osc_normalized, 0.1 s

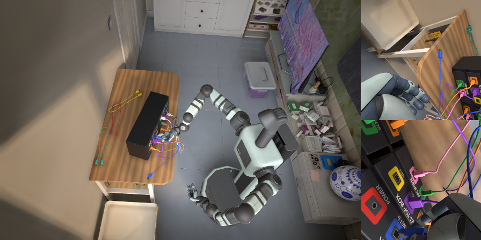R 581 -335 179, 98 -17 -2, 1 18 -98, 3, tips 9 27 105, 13 49 107, 6 37 54, -8 36 48. L 467 62 187, 3 -100 8, -50 5 87, 24, tips 12 -21 104, 18 -58 106, 3 -57 105, -10 -58 102. Base. Camera 734 483 1658, -19 -52 -83, -96 27 5

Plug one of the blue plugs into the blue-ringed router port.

[0.007, -0.003, -0.001, 0.000, 0.000, 0.000, 1.00, 0.000, 0.000, 0.000, 0.000, 0.000, 0.000, 0.000, 0.000, 0.000, 0.000, 0.000, 0.000, 0.000, 0.000, 0.000, 0.000, 0.000, 0.000, 0.42, 0.000, 0.000, 0.000, 0.000, 0.000, 0.000, 0.000, 0.000, 0.000, 0.000, 0.000, 0.000, 0.000, 0.000, 0.000]
